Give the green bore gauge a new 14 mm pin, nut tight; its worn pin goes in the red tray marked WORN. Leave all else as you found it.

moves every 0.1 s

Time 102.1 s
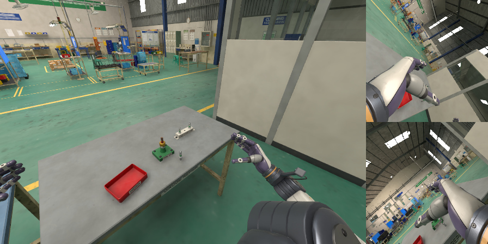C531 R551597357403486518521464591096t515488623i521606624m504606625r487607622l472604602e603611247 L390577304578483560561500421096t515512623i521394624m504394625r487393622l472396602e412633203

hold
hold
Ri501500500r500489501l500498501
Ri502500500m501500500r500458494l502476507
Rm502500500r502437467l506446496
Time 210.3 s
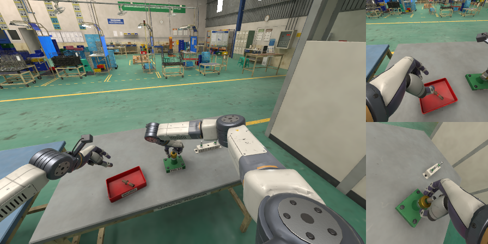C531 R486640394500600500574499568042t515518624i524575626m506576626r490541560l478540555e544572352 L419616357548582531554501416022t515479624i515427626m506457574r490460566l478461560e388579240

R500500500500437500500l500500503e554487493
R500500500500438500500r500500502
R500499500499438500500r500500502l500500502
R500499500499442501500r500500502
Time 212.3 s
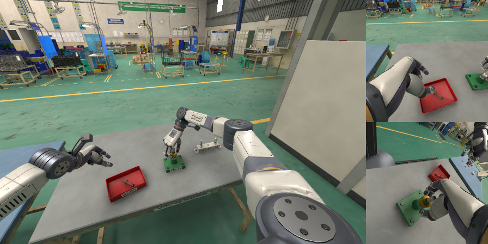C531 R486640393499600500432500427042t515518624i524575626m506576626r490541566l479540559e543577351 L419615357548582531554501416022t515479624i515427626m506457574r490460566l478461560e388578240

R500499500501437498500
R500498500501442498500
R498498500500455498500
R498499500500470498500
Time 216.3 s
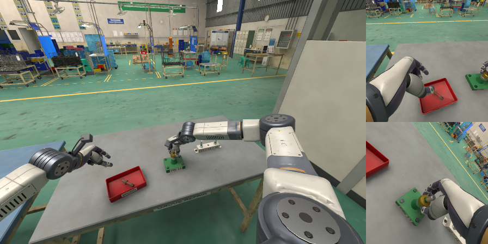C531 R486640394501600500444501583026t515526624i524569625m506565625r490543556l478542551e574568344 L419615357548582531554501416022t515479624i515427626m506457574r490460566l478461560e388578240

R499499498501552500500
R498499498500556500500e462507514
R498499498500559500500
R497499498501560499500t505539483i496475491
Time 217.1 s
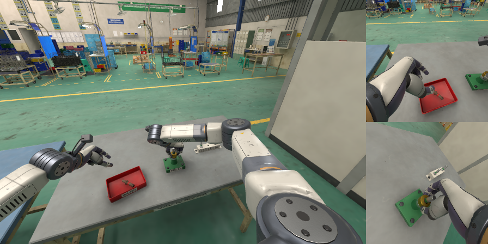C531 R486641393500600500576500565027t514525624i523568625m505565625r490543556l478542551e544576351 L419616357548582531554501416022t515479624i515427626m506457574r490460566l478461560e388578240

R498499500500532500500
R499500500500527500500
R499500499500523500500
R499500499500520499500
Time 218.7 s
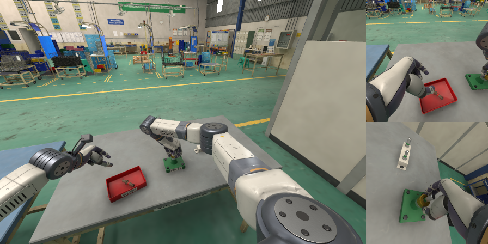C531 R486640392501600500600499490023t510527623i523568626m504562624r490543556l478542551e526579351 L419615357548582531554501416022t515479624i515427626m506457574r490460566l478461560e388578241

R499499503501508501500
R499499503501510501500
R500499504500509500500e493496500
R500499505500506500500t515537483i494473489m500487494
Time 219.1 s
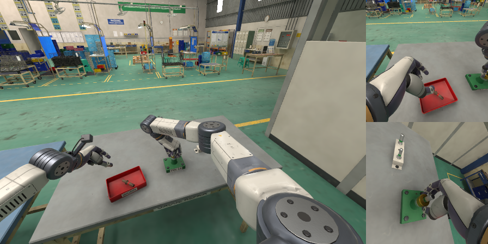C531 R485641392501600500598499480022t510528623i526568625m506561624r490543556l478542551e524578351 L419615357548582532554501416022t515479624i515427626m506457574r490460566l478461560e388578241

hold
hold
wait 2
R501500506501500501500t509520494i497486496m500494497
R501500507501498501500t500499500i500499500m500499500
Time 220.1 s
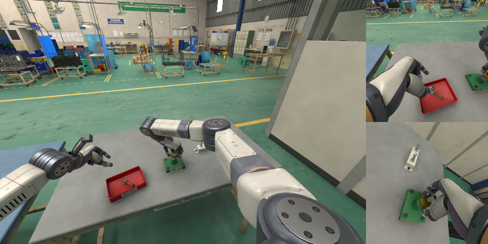C531 R485640393501600500599499515038t511520623i525576626m506571625r490542557l478541552e529576351 L419616357548582531554501416022t515479624i515427626m506457574r490460566l478461560e388578240

R501499499500456500500t504495501i499501500m501508500r500499505l500499504
R502500497500466500500t503499501m500503501r500499503l500499503
R501501497500481500500t501501500r500500506l500501504
R500500500500492500500i499499500m500499500
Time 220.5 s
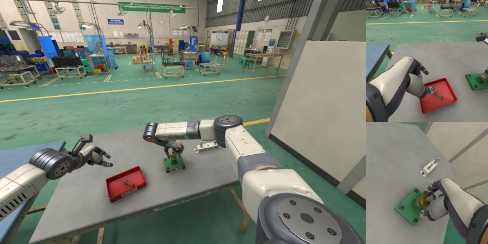C531 R486640393501600501585499552043t515518624i524575626m506576626r490540563l478540557e539573352 L419615357548582531554501416022t515479624i515427626m506457574r490460566l478461560e388578240

Rr500500504
Rl500500501
R500500499r500500501
R500500499t500504500i500494499m500495500l501499502
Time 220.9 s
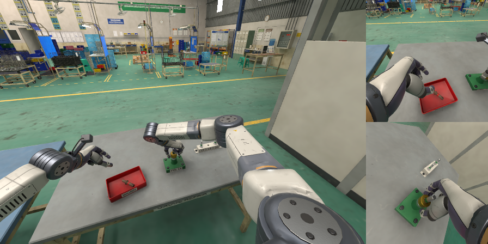C531 R486640393501600501585499553041t515518624i524574626m506575625r490540566l478540558e540573352 L419616357548582531554501416022t515479624i515427626m506457574r490460566l478461560e388578240

hold
Rt500504500i500495500m500495500
Rt500503500i500501500m500495500
Rt500503500m500495500
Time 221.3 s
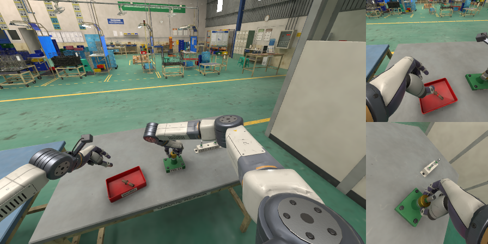C531 R486640393501600501585499553032t515523624i524571625m506569625r490540566l479539560e540573352 L419616357548582531554501416022t515479624i515427626m506457574r490460566l478461560e388578240

Rt500504500m500498500
Rt501510498i499493499m500495498r500500499l500500499
Rt502519495i499488498m499490496r500500497l500500497
Rt502524493i499486497m499487495
Rt503528490i498485496m499486494r500500497l501500497
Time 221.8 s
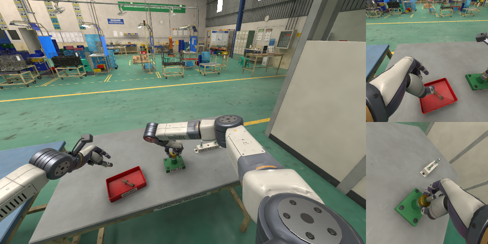C531 R486640393501600500585499553028t515525624i524570625m506567625r490540564l479540557e540573352 L419616357548582531554501416022t515479624i515427626m506457574r490460566l478461560e388578240

R499500500500501500500r500500497
R499500501499503501500t503529490i498483496m500486495r500500497l501501498
R500500501499507501500r500500497l500500498
R500500500500511500500t504530489i498482495m500484494r500500497l500500498
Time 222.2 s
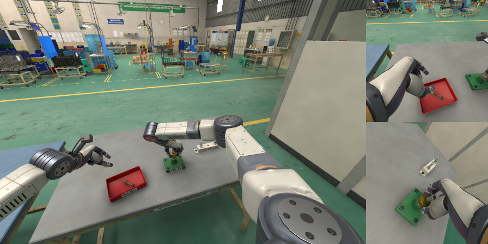C531 R486640393500600500586500551027t514526624i524569625m505566625r490540561l479540555e539573352 L419616357548582531554501416022t515479624i515427626m506457574r490460566l478461560e388578240

R499500500500513500500t506535486i497481494m500482492l500500498
R499500500500514500500t506531489i497483495m500485494r500501498l500501498
R499500499500514500500t508535486i497481494m500482492
R499500499500513500500t510538483i497479493m500480491l500501499
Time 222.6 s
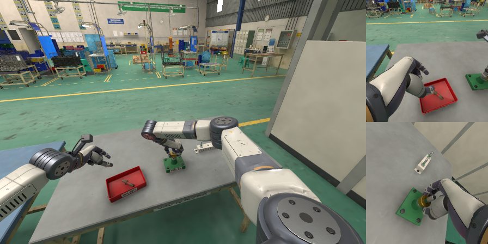C531 R486640393500600500594500535026t510526624i524568625m506567625r490540558l479541552e535575352 L419616357548582531554501416022t515479624i515427626m506457574r490460566l478461560e388578240

R499500499500510500500t512540482i496478492m500479490r499501499l500501499e492499500
Rm499479490
Rt513539482r500501499
Rt513539482r500502499
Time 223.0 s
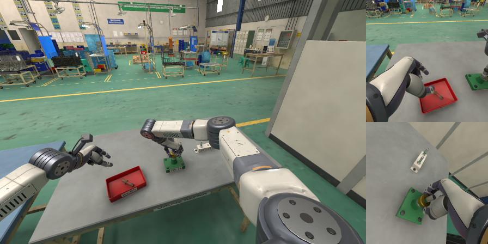C531 R486640393501600500597499525025t510527623i524569625m508566625r490542556l478542551e533574352 L419615357548582531554501416022t515479624i515427626m506457574r490460566l478461560e388578240

hold
R499500501500501501500t514539482
R499500501500504501500
R499500501500508500500
R499500501500510500500t516539482i497477492
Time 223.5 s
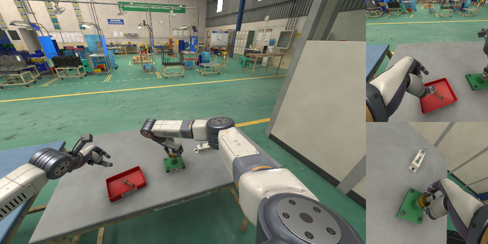C531 R486640393501600500598499518025t509527623i524569625m507566625r490543556l478542551e532575352 L419615357548582531554501416022t515479624i515427626m506457574r490460566l478461560e388578240

R499500501500510500500
hold
R499499502500503500500
Rt517539481i494477491
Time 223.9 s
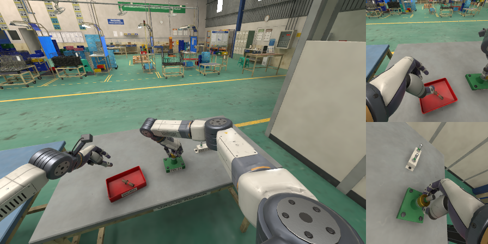C531 R486640392501600500599499512024t510528623i526568625m507565625r490543556l478542551e530575352 L419615357548582531554501416022t515479624i515427626m506457574r490460566l478461560e388578241

hold
Rt518539481i495476491
Rt509521494i500487497m499491496
Rt498500500i501499500m500501500
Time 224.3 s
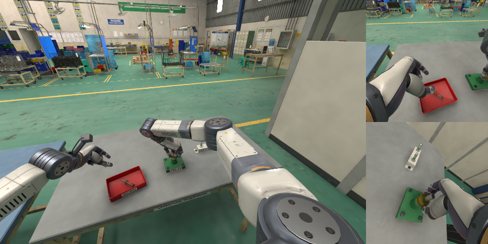C531 R486640392501600500599499512024t512528623i524570626m507563625r490543556l478542551e530576352 L419615357548582532554501416022t515479624i515427626m506457574r490460566l478461560e388578241

Rt498497500i502501500m500504500
Rt499496500i501503500m501505501
Rt502489500i501509500m500511500r500499502l500499501
Rt504480500i500518499m500520499r500497503l501497503
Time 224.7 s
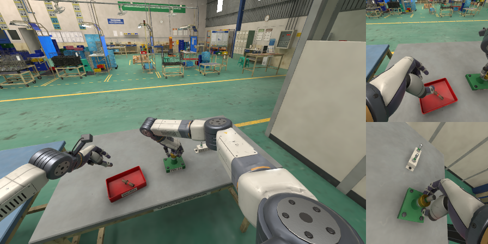C531 R486640393500600500599500511042t511519624i525577626m507574625r490542557l478541552e530575351 L419615357548582531554501416022t515479624i515427626m506457574r490460566l478461560e388578240

R500493500500497500500t504486500i499511499m499517499r500498506l501498505
R501481500500491500500t503494501i499504500m499507500r500499504l500499503
R501468500501484501500l500500502
R501458500503477502500i500499500r500500502l500500502
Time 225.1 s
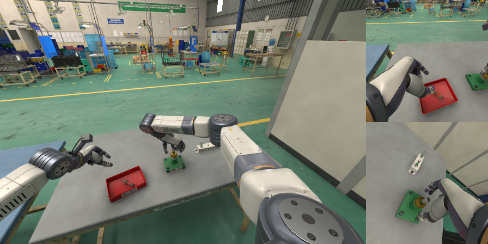C531 R486631393500600501597500526062t515509625i524585626m506585625r490540562l478539556e534572352 L419615357548582531554501416022t515479624i515427626m506457574r490460566l478461560e388578240

R504457497505473505500i500499500m500499500e538475502
R511460492509472507500r500500502l501500502
R521468485513473509500r500500502
R531475477517475512500r500500502l500500502
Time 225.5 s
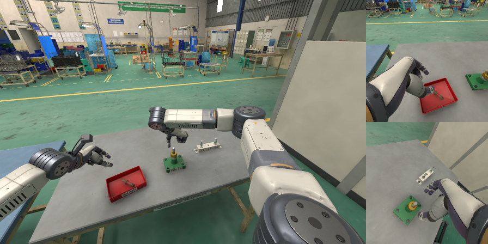C531 R489618390490599511582503557061t515509625i524584625m506585625r490540564l479539558e554564352 L419615357548582531554501416022t515479624i515427626m506457574r490460566l478461560e388578240

R536481473518477513500r500500502
R536484472518479513500l500500501
R530486475515482511500
R523489480512486509500
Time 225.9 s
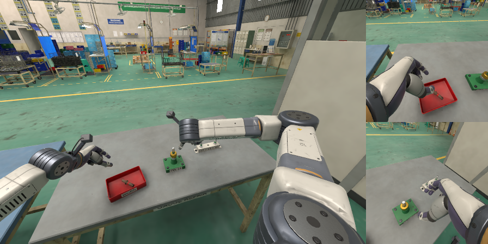C531 R503610380465589528560498580061t515509625i524584625m506585625r490540566l479539559e584562340 L419615357548582531554501416022t515479624i515427626m506457574r490460566l478461560e388578240

R514493488507491506500
R506497495
hold
hold
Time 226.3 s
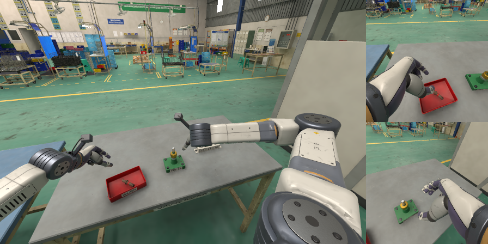C531 R506608378460587530556497583061t515509625i524584625m506585625r490540566l479539559e593561333 L419615357548582531554501416022t515479624i515427626m506457574r490460566l478461560e388578240

hold
hold
hold
hold
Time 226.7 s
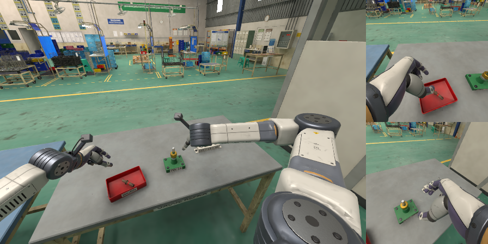C531 R506608378460587530556497583061t515509625i524584625m506585625r490540566l479539559e592561334 L419615357548582531554501416022t515479624i515427626m506457574r490460566l478461560e388578240

hold
hold
hold
hold
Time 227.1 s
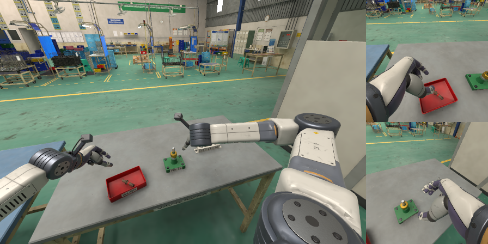C531 R506608378460587530556497583061t515509625i524584625m506585625r490540566l479539559e592561334 L419615357548582531554501416022t515479624i515427626m506457574r490460566l478461560e388578240

hold
hold
hold
hold
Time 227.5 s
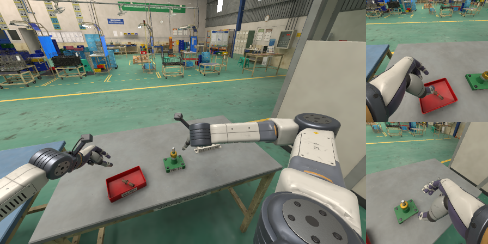C531 R506608378460587530556497583061t515509625i524584625m506585625r490540566l479539559e592561334 L419615357548582531554501416022t515479624i515427626m506457574r490460566l478461560e388578240

done
